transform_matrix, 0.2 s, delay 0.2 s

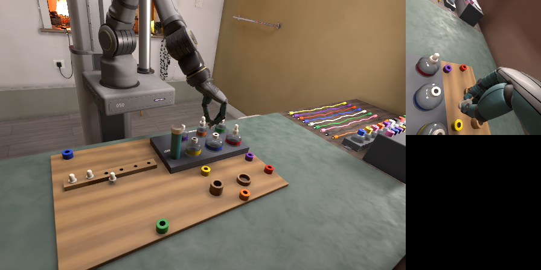R 502 106 890, 0 0 -100, 80 60 0, 4, tips 12 29 104, 19 46 105, 4 44 104. Base. Camera 919 -292 1177, -64 57 -51, 60 79 13
matrix: -0.604 0.797 0.000 0.502 0.797 0.604 -0.003 0.106 -0.003 -0.002 -1.000 0.890; gripper: 0.004; thumb: 0.012 0.029 0.104; index: 0.019 0.046 0.105; middle: 0.004 0.044 0.104
base: 0.000 0.000 0.000

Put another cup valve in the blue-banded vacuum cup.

matrix: -0.664 0.747 0.000 0.485 0.747 0.664 -0.004 0.149 -0.003 -0.002 -1.000 0.856; gripper: 0.000; thumb: 0.014 0.039 0.101; index: 0.018 0.038 0.102; middle: 0.004 0.043 0.104
